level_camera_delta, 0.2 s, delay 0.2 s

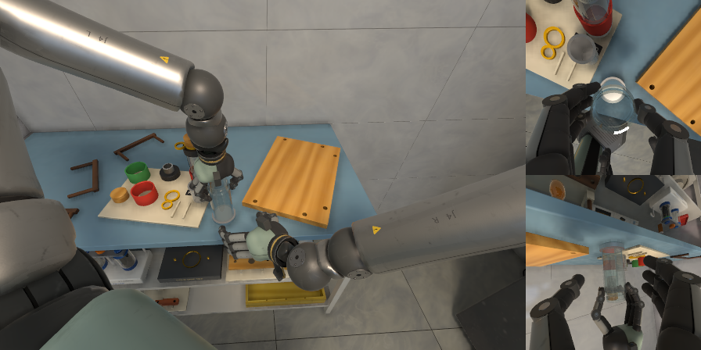R -47 494 339, -54 50 68, -78 0 -62, 87, tips 0 -53 145, 23 51 147, 0 51 147, -23 51 147. L -121 454 436, -7 97 25, 96 0 27, 56, tips 0 36 145, 23 -27 146, 0 -37 146, -23 -30 147. Base. Camera 1385, 0 68 73, 100 0 0

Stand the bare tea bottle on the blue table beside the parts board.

R499500499500500500501t500500500i500500500m500500500r500500500 L499506499500500500485t500467489i500518494m500519496r500520495 B500500500
